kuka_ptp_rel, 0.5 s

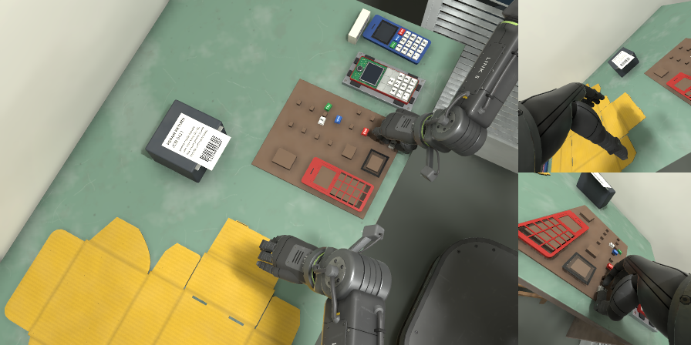R joints 78 47 -110 126 26 -75 99, 446 -139 814, 1 0 -100, 100 -6 1, 4, tips 15 27 90, 15 52 92, 5 36 62, -8 34 55, -18 33 50. L joints 119 55 -115 127 66 -69 78, 484 176 1011, 0 0 -100, -100 0 0, 81, tips 13 10 103, 18 -89 104, 3 -90 105, -11 -90 102, -24 -88 86. Torso joints 687. Camera 378 309 2010, 22 -22 -95, -88 -47 -9

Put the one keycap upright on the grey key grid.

R: PTP_REL {A1 -0.23, A2 -0.06, A3 0.14, A4 -0.14, A5 -0.01, A6 -0.29, A7 0.30}
R: GRIP(0.0)
R: SET_thumb({thumb_x 0.0, thumb_y 3.9, thumb_z 0.0})
R: SET_index({index_x 0.1, index_y -4.0, index_z 0.0})
